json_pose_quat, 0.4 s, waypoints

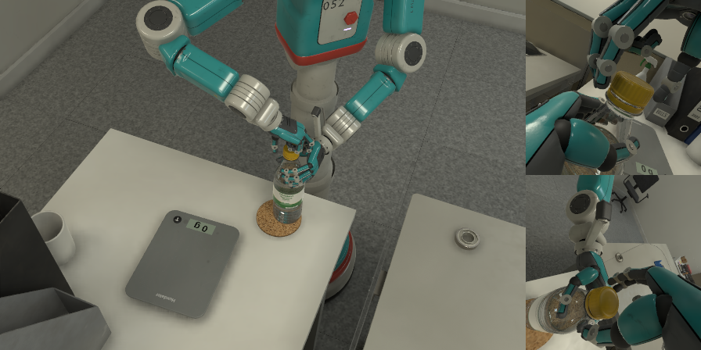R 271 -192 960, 0 0 -100, 34 94 0, 46, tips 10 3 82, 16 59 83, 4 59 83, -6 26 43, -14 26 39. L 270 -205 910, -19 -97 -17, -98 19 -1, 21, tips 13 -13 81, 14 -42 81, 4 -47 82, -8 -54 80, -18 -61 71. Camera 901 -505 1732, -59 24 -77, 37 93 0
{"right": {"position": [0.271, -0.192, 0.960], "rotation": [0.001, 0.173, 0.985, 0.000], "gripper": 0.046, "thumb": [0.010, 0.003, 0.082], "index": [0.016, 0.059, 0.083], "middle": [0.004, 0.059, 0.083], "ring": [-0.006, 0.026, 0.043], "little": [-0.014, 0.026, 0.039]}, "left": {"position": [0.270, -0.205, 0.910], "rotation": [0.495, 0.483, -0.593, 0.413], "gripper": 0.021, "thumb": [0.013, -0.013, 0.081], "index": [0.014, -0.042, 0.081], "middle": [0.004, -0.047, 0.082], "ring": [-0.008, -0.054, 0.080], "little": [-0.018, -0.061, 0.071]}}

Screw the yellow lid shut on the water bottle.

{"right": {"position": [0.270, -0.188, 0.960], "gripper": 0.012, "thumb": [0.010, 0.013, 0.082], "index": [0.016, 0.044, 0.083], "middle": [0.004, 0.047, 0.083], "ring": [-0.006, 0.026, 0.044]}, "left": {"position": [0.270, -0.205, 0.907], "rotation": [0.498, 0.486, -0.590, 0.410], "gripper": 0.006, "thumb": [0.010, -0.041, 0.071], "index": [0.013, -0.031, 0.078], "middle": [0.003, -0.036, 0.077], "ring": [-0.008, -0.049, 0.080], "little": [-0.019, -0.053, 0.072]}}
